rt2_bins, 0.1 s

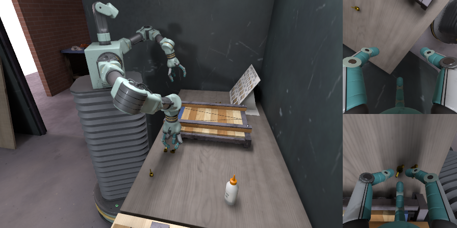R 310 -390 53, 0 0 -100, -58 81 0, 29, tips 0 -23 146, 19 11 146, -19 11 146. L 479 212 219, 25 -1 -97, -77 -60 -19, 100, tips 0 58 147, 51 -29 146, -50 -29 147. Base. Camera 156 -1166 663, 17 86 -48, 98 -21 -3

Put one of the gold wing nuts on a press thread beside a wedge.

0 128 129 120 128 128 128 202 128 128 128 128 128 128 128 128 128 128 128 128 128 128 128 75 128 128 128 128 128 128 128 128 128 128 128 128
